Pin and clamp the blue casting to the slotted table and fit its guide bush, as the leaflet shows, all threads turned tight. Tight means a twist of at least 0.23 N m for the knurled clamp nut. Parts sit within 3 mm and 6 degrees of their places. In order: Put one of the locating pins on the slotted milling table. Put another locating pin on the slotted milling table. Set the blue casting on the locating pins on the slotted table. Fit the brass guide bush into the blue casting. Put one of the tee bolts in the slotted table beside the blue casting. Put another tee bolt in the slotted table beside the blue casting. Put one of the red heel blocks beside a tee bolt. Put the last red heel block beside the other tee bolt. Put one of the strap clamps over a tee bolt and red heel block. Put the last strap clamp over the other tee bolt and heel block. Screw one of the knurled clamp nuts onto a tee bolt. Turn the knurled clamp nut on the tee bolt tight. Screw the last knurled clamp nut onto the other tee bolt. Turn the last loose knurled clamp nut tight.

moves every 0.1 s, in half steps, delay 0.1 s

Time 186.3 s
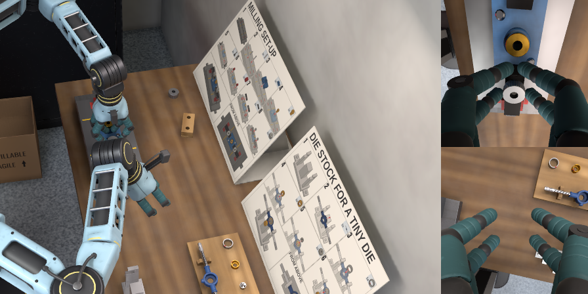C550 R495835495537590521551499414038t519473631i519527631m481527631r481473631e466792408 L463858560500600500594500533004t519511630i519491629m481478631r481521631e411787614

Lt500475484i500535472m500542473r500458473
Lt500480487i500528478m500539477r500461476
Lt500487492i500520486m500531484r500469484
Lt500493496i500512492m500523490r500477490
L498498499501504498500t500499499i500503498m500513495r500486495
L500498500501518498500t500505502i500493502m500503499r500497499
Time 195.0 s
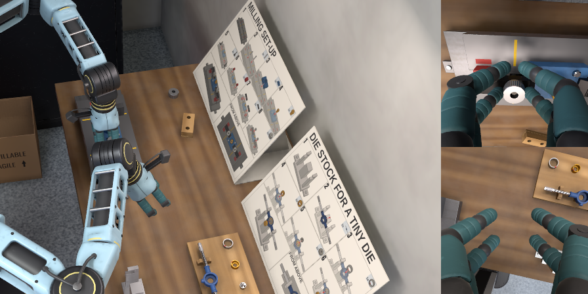C550 R495835495537590521551499414038t519473631i519527631m481527631r481473631e466792408 L460858554500600500468500595008t519512631i519488631m481480633r481520634e413789612

L499502502499514502500m500521494r500479494
L498502503500522500500m500522493r500478493
L497502505500532500500m500523492r500476492e495496504
L498502508500542500500m500525491r500475491
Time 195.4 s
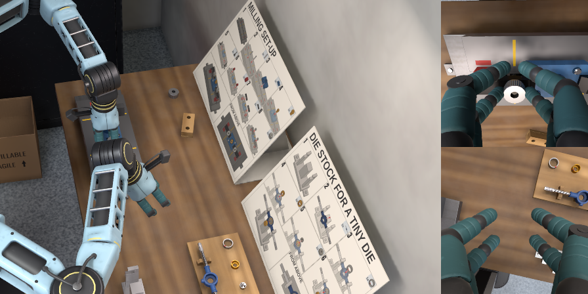C550 R495835495537590521551499414038t519473631i519527631m481527631r481473631e466792408 L460858554500600500474500597008t519512631i519488631m481480634r481520634e413789612

L498502508500548500500m500526490r500474490
L500502507500552500500m500527489r500473489
L500502507500552500500m500528487r500472487
L499502509500552500500m500529486r500470486
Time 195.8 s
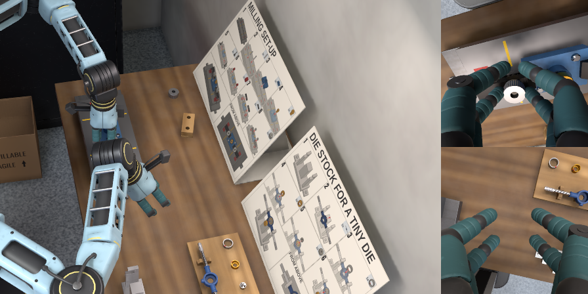C550 R495835495537590521551499414038t519473631i519527631m481527631r481473631e466792408 L460858555500600500499500600008t519512631i519488631m481481634r481520634e412788613

L498502508500552500500m500530485r500469485
L498502508500552500500m500531485r500468485
L496500507500542500500m500532484r500467484
L494500506500532500500m500533483r500466482
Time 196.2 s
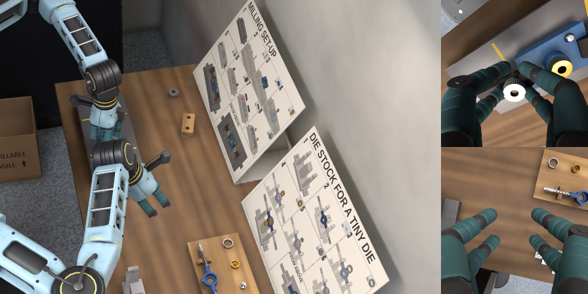C550 R495835495537590521551500414038t519473631i519527631m481527631r481473631e466792408 L461858556500600500528500596008t519512631i519488631m481481633r481519634e412788614

L493500505500524500500m500534482
L491500507502520501500m500535481r500465480e503492499
L490500506502520501500r500464480
L491500507502520501500m500536480r500464479
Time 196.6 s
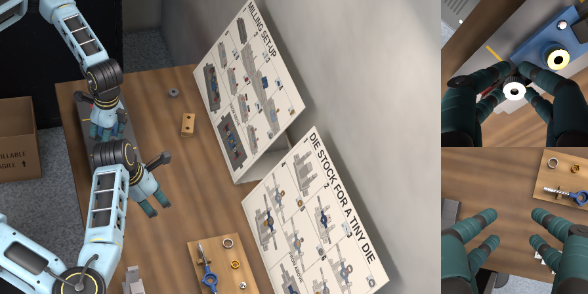C550 R495835495537590521551500414038t519473631i519527631m481527631r481473631e466792407 L462858557501600499543500590008t519512631i519488631m481482633r481519633e411788614

L490500508499530502500m500537479r500463478
L492500509499538502500m500538478r500462477
L492500509500532500500m500538477
L491500507502520501500m500539476r500461476
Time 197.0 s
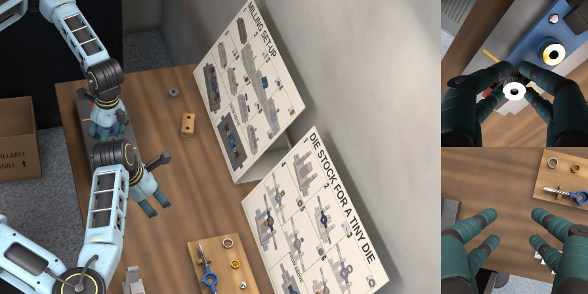C550 R495835495537590521551500414038t519473631i519527631m481527631r481473631e466792407 L462858557500600499556500583008t519512631i519488631m481482633r481519633e411787614

Lm500540476r500460476
hold
Lm500541475r500458475
hold
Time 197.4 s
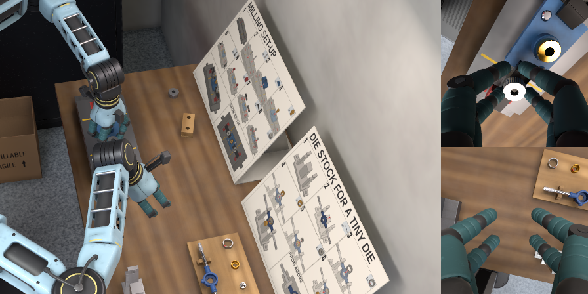C550 R495835495537590521551500414038t519473631i519527631m481527631r481473631e466792408 L462858557500600500562500579008t519512631i519488631m481482633r481519633e411787614

Lt500498500i500502500m500502498r500498498
Lm500489500r500511500
hold
Lm500489500r500512500
Li500501500m500496499r500504499
